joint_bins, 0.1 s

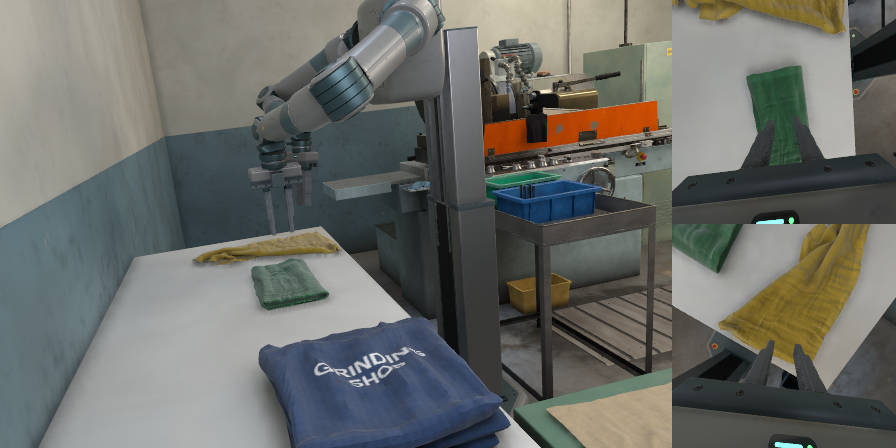R joints 64 44 -111 138 -138 79 79, 352 -177 962, 10 4 -99, 40 -92 0, 36. L joints 62 46 -91 118 63 -75 164, 472 186 971, 0 -10 -99, -100 0 0, 36. Torso joints 940. Base. Camera 612 1535 1287, -20 -95 -23, -97 23 -11

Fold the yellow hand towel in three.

131 132 125 127 130 122 113 76 127 126 128 130 126 126 132 76 128 128 128 128
